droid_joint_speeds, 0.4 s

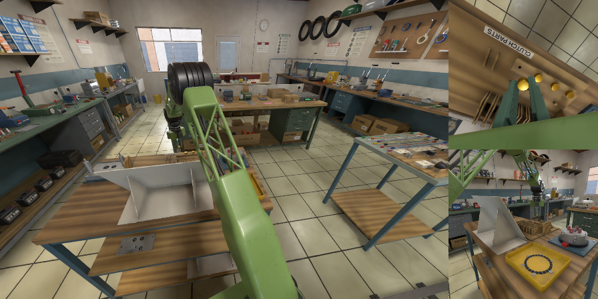R joints -8 42 83 0 55 -23, 953 124 78, 0 0 -100, 52 -86 0, 20. Torso joints 540. Base. Head -22 32. Camera 23 162 623, 78 -31 -54, -37 -93 0

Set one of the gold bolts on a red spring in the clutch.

[0.14, -0.19, 0.19, -0.02, 0.00, -1.11, 1.00, 0.000, 0.000, 0.000, 0.000, 0.00, 0.00]
